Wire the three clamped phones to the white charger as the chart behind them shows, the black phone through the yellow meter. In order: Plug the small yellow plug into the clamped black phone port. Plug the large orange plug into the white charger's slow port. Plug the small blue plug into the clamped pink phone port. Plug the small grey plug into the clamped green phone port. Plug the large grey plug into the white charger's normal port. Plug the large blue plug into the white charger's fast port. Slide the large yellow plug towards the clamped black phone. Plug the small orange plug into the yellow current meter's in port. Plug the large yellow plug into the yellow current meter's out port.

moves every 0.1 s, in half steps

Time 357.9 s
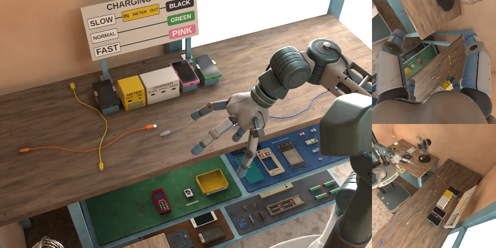C548 R522709424444582487442472576160t500407658i593500658m500593658r407500658e616670404

hold
Ri503500499r497500499
Ri511500495r489500495
Ri518500490r482500490
Ri523500486r477500486
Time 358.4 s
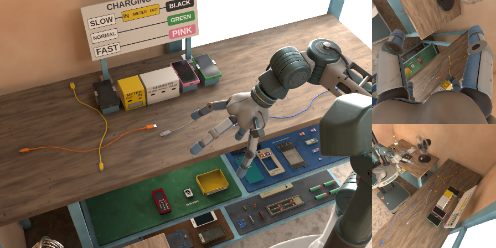C548 R522709424444582487442472576160t500407658i606500652m500593658r394500652e616670404

Ri515500490r485500490
Ri514500490r486500490
Ri509500492r491500492
hold
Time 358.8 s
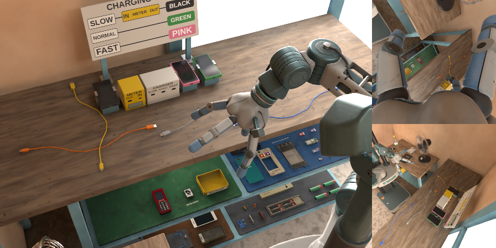C548 R522709424444582487442472576160t500407658i622500640m500593658r378500640e616670404

Rt500501500m500499500
Rt500512500i501500499m500488500r499500499
R500498500
Rt500511499m500489499
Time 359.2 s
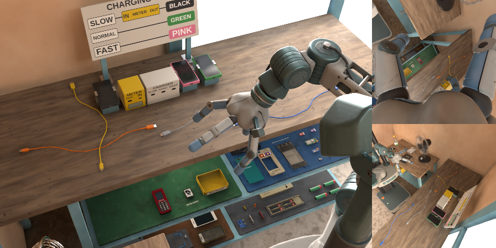C548 R522709424444582488442472576146t500418658i624500638m500583658r376500638e616670404

Rt500511499m500490499
Rt500512500m500489500
Rt500512500m500488500
Rt500513500m500488500
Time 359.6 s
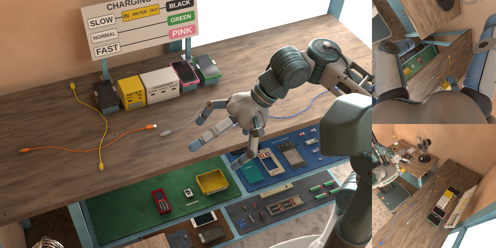C548 R522709424444582487442472576119t500432657i624500638m500570658r376500638e616670404

Rt500512500m500488500
Rt500512500m500488500
Rt500512500m500488500
Rt500512500m500488500
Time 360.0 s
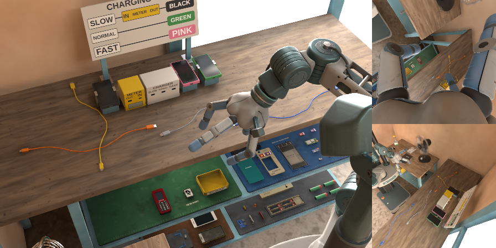C548 R522709424444582487442472576089t500448657i624500638m500556658r376500638e616670404

Rt500512500m500488500
Rt500512500m500488500
Rt500512500m500488500
Rt500512500m500488500
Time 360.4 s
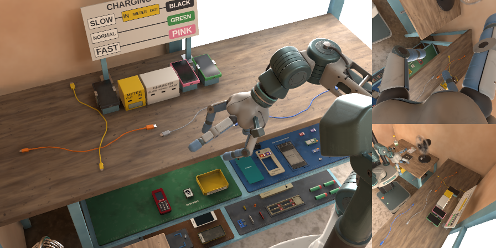C548 R522709424444582487442472576060t500463657i624500638m500542658r376500638e616670404

Rt500512500m500487500
Rt500512500m500487500
Rt500511500m500487500
Rt500505500m500488500
